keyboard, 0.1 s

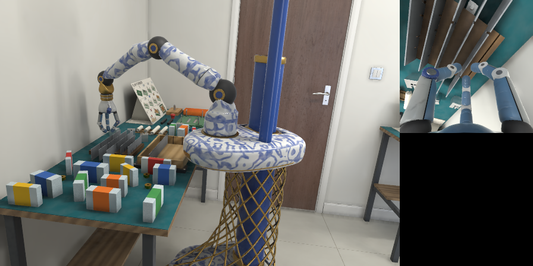R -432 435 1468, 2 100 1, -99 2 15, 22, tips 0 -19 146, 16 9 146, -16 9 146. Base. Camera 1342, 1 28 96, 100 -5 0

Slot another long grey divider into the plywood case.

> a2 f6 w1 x1
